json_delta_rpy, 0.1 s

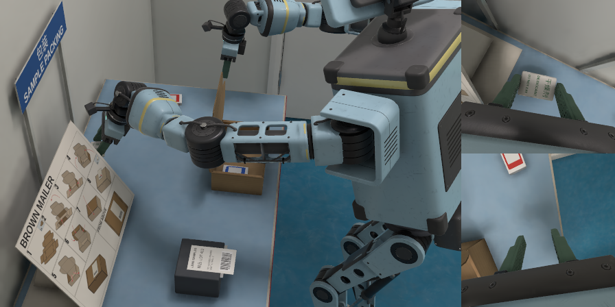R 613 -98 132, 13 5 -99, 46 -89 1, 45. L 717 392 112, 39 32 -86, 65 -76 1, 59. Base. Camera -338 1383 1435, 38 -62 -69, -83 -55 3

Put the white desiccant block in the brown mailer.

{"left": {"position": {"x": 0.0, "y": 0.8, "z": 0.4}, "grip": 0.50}}
